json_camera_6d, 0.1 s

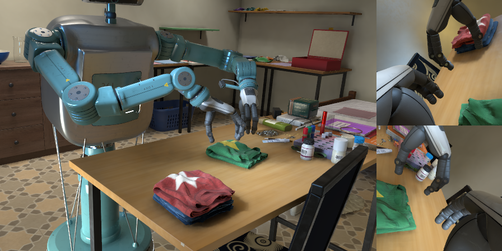R 110 34 1079, 13 95 29, 99 -14 2, 62, tips 15 9 124, 21 85 126, 4 85 125. L 194 10 1175, -3 99 10, -9 -10 99, 61, tips 15 -9 125, 21 -85 125, 4 -85 125. Base. Camera 440, 4 -96 -28
{"right": {"position": [0.110, 0.034, 1.079], "rotation": [-0.064, -0.288, 0.955, 0.990, -0.142, 0.024], "gripper": 0.062, "thumb": [0.015, 0.009, 0.124], "index": [0.021, 0.085, 0.126], "middle": [0.004, 0.085, 0.125]}, "left": {"position": [0.194, 0.010, 1.175], "rotation": [-0.996, -0.018, -0.093, -0.090, -0.104, 0.991], "gripper": 0.061, "thumb": [0.015, -0.009, 0.125], "index": [0.021, -0.085, 0.125], "middle": [0.004, -0.085, 0.125]}, "base": [0.000, 0.000, 0.000]}

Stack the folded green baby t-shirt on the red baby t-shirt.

{"right": {"position": [0.119, 0.038, 1.100], "rotation": [-0.108, -0.292, 0.950, 0.985, -0.161, 0.062], "gripper": 0.063, "thumb": [0.015, 0.008, 0.124], "index": [0.021, 0.086, 0.126], "middle": [0.004, 0.085, 0.125]}, "left": {"position": [0.200, 0.015, 1.195], "rotation": [-0.997, -0.023, -0.076, -0.073, -0.103, 0.992], "gripper": 0.062, "thumb": [0.016, -0.008, 0.125], "index": [0.021, -0.085, 0.125], "middle": [0.004, -0.085, 0.126]}, "base": [0.000, 0.000, 0.000]}
